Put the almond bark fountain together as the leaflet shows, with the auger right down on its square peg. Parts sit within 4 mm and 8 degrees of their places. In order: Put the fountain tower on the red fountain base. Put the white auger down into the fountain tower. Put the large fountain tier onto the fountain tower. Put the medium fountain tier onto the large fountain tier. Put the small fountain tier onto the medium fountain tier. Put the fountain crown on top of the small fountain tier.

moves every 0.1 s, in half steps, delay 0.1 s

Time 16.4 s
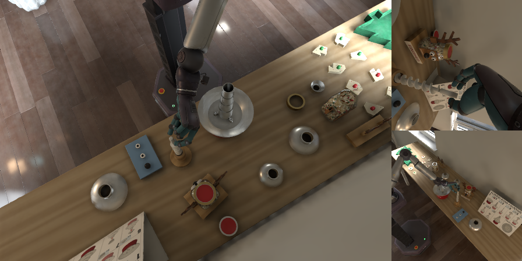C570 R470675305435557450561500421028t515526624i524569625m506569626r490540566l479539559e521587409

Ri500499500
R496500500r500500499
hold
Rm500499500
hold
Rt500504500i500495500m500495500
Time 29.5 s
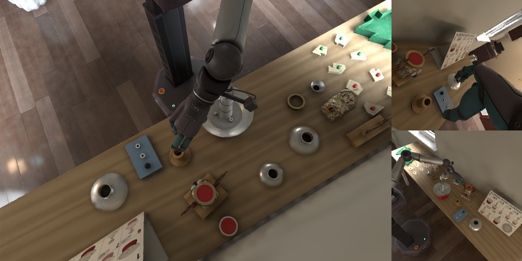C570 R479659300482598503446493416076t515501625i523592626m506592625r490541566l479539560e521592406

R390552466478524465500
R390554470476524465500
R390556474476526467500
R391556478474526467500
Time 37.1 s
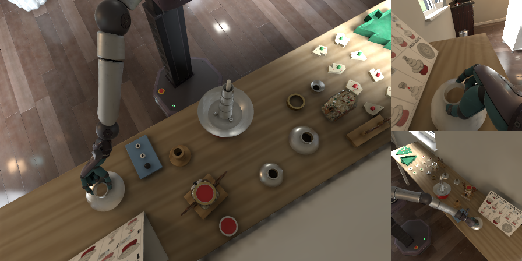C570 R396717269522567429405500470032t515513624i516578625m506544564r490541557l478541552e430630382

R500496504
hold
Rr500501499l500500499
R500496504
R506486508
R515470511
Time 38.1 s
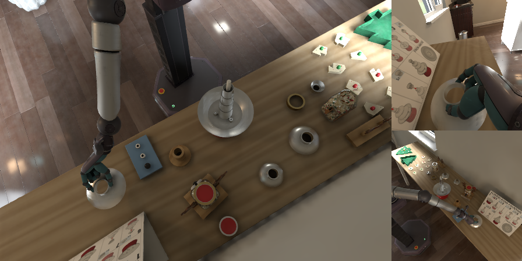C570 R402707273521567429404500472033t515513624i516578625m506545562r490542556l478542551e430615384

R575386552500506500500
R579386554500508500500
R581386556500508500500
R583388556502508500500
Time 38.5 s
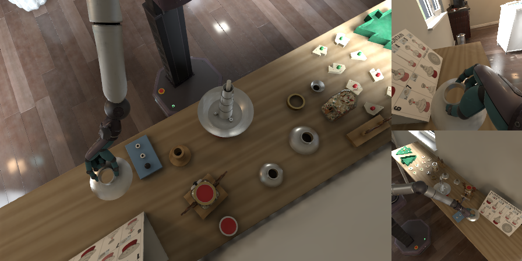C570 R414688281518567428403500476033t515513624i516578625m506545562r490542556l478542551e437593388

R587390558502508500500
R589392557502508498500
R589396559500510498500
R591398561500510500500
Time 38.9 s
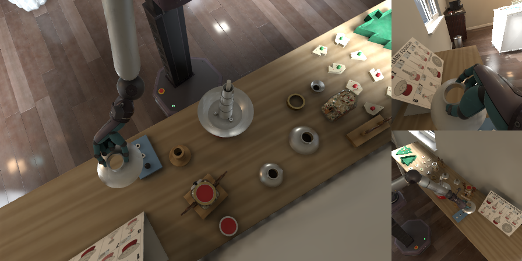C570 R428671289515567427402500480033t515513624i516578625m506545562r490542556l478542551e448575396

R595402563500510500500e553422563
R597406565502510500500
R600410567502512500500
R604414569502510500500
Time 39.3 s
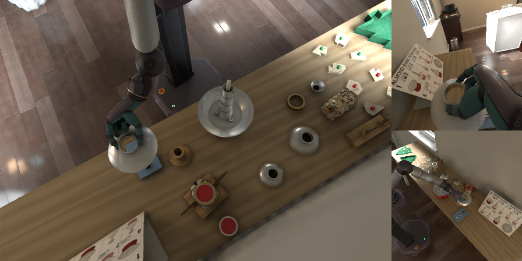C570 R443656299510567426401500486033t515513624i516578625m506545562r490542556l478542551e457563407

R608420569500510500500
R610426570500510498500
R612434572500510498500
R616440574502510498500
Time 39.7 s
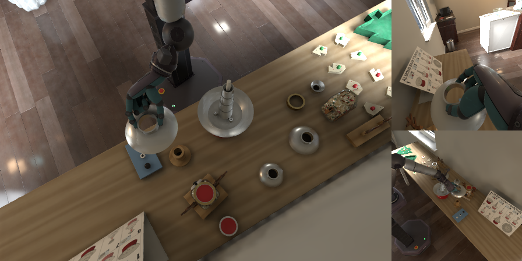C570 R461643310506567426400501492033t515513624i516578625m506545562r490542556l478542551e464555417

R618450576502510500500
R620458578502510500500
R622468580500510500500
R624476580500510500500
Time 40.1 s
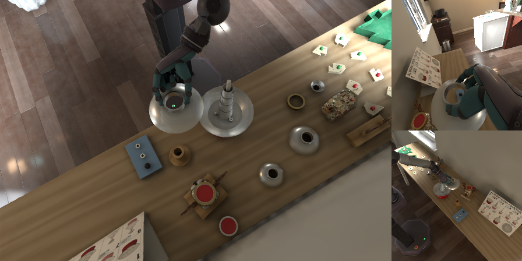C570 R477637321503567426400501497033t515513624i516578625m506545562r490542556l478542551e468552422

R626488580500508500500
R624500580502508500500
R618512576e543514482
R606522569502506498500
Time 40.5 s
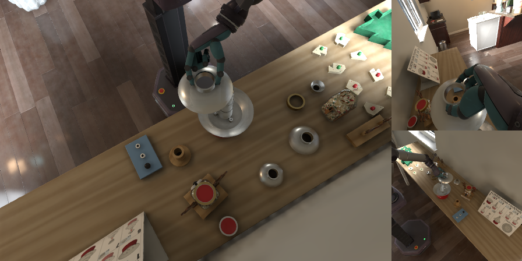C570 R498635333499567426400500502033t515513624i516578625m506545562r490542556l478542551e475551424

R583528556
R560530541
R535522526
R517512513
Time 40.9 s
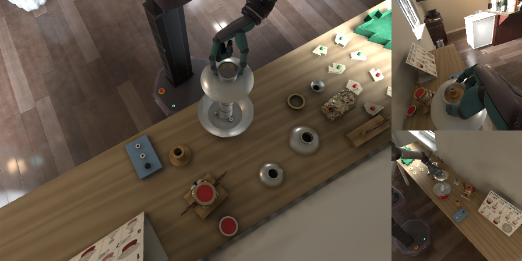C570 R512639342498568427400501504033t515513624i516578625m506545562r490542556l478542551e482554421

R504504506500500500500
hold
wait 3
R496500500
R494500500
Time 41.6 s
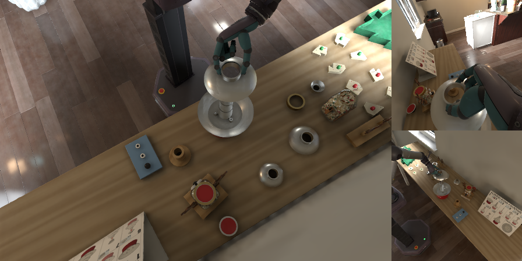C570 R513641343498568427400501504033t515513624i516578625m506545562r490542556l478542551e483555420

hold
R494498500
hold
hold
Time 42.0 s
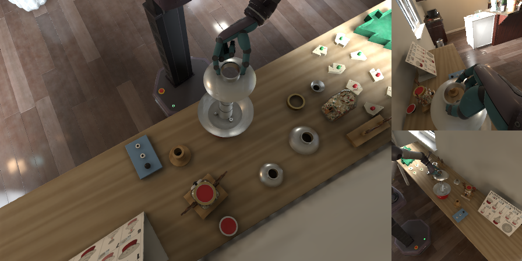C570 R513641343498568427400501504033t515513624i516578625m506545562r490542556l478542551e483555420

hold
R496510502
R496524502t503523496r500501500
R496546502
R498560502
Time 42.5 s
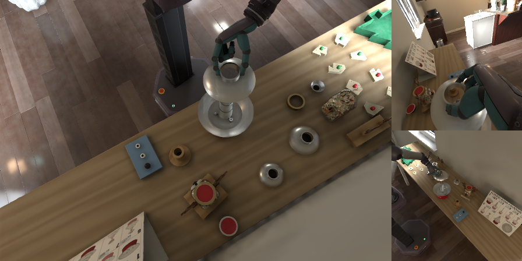C570 R512643343498568427400501504033t515513624i516578625m506545562r490543556l478542551e484556418

R498574502
R498580502
R496584502
R496584502
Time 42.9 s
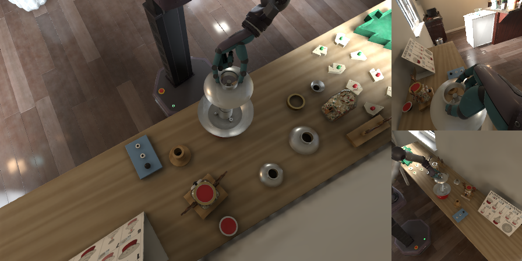C570 R513653342498568426400501504033t516513624i516578625m506545562r490543556l478542551e487560414

R496584502
R498584502
R498578502
R498570502
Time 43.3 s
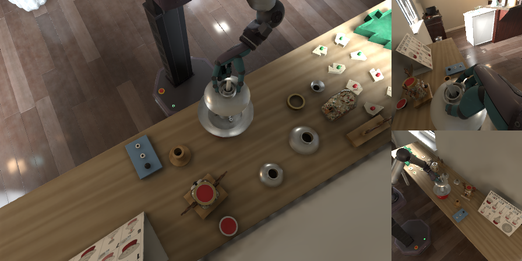C570 R512669343498568427400501504033t516513624i516578625m506545562r490543556l478542551e493569405

R498556502
R498544502
R498530502
R498524502
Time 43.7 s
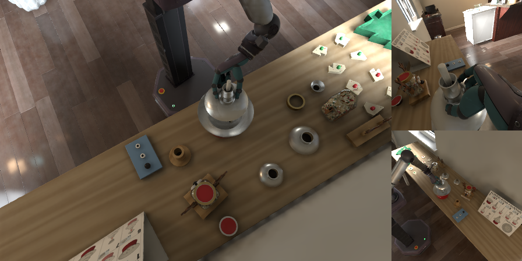C570 R512679343498568426400501504033t516513624i516578625m506545562r490543556l478542551e496574402

R498524502
R498530502
R496536500
R496540500
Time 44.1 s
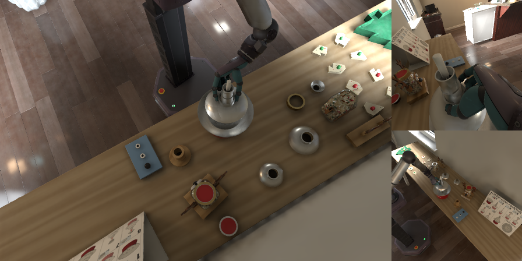C570 R512683343498568427400501504033t516513624i516578625m506545562r490543556l478542551e497576400

R496540500
R498540502
R498534502t501523496
R498526502
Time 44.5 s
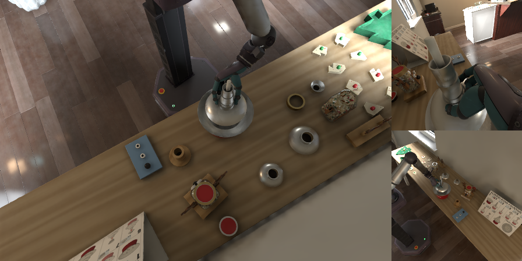C570 R512690343498568426400501504033t516513624i516577625m506545562r490543556l478542551e500582397

R498514502
R498506502
hold
hold
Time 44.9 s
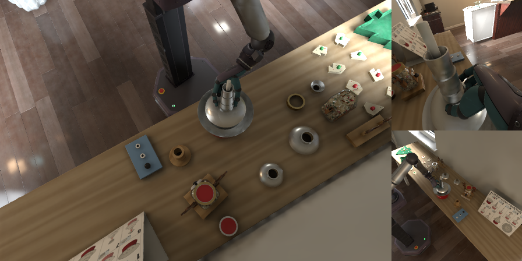C570 R512693343498568426400501504033t516513624i516577625m506545562r490543556l478542551e501584397

Rt500512499i500489499
Rt500501500i499500500
R498498502t500498500i500502500
R498496506t500496500i500504500
R497486516t500490500i501510500m500499503r500499502l500499501
R497474528t499488500i500513500m500499506r500500504l501497503
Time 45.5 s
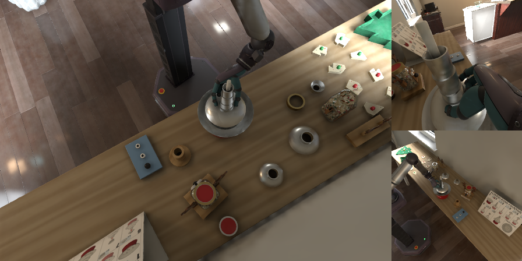C570 R512692343498568427400501504041t516508625i516583625m506545563r490543556l478541551e501583397

R500460542t499493500i499509500r500499503l501498505
R503448554500498500500m500500506r500498506e487456529
R510436568500492500500t500501500m500500506e484446539
R520428575500486500500t500501500m500500505r500500503l500501503
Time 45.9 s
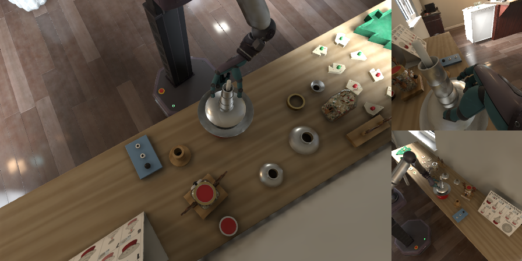C570 R513685351499568427400501503052t515501625i515592625m506544571r490541563l478539556e499576401

R548430574502476500500r500500502
R573442562502470500500r500500502l500500502
R598472533502462502500
R612502500502458502500l500500501
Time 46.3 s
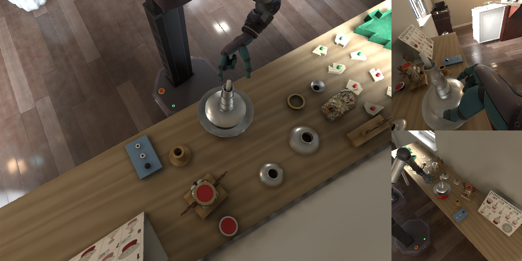C570 R522676361508568428401501490052t515501625i515592625m506544574r490541565l478540558e498569408

R615532472504454502500r500500501l501500501
R608548454504454502500
R599558445504452502500
R591562439504452502500
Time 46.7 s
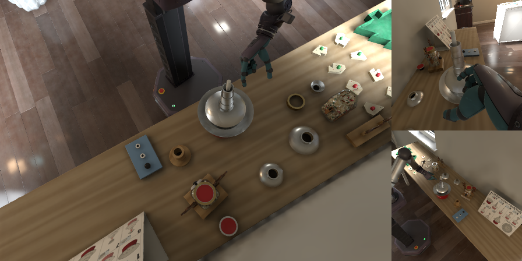C570 R543682356527570434407500463052t515501625i515592625m506544574r490541566l479540559e505575406

R587566435502452502500
R585568432502450502500
R584572430502452502500
R586574427504452502500
